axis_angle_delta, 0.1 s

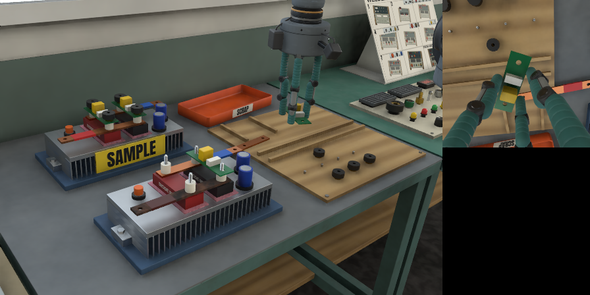R 84 -498 103, 1 1 -100, 81 58 2, 44. Camera 829 139 494, -58 -68 -45, -78 63 6

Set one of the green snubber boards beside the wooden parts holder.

position: -4.9 -1.1 -2.1; rotation: -0.08 0.14 -0.99 3.0; gripper: 4.1
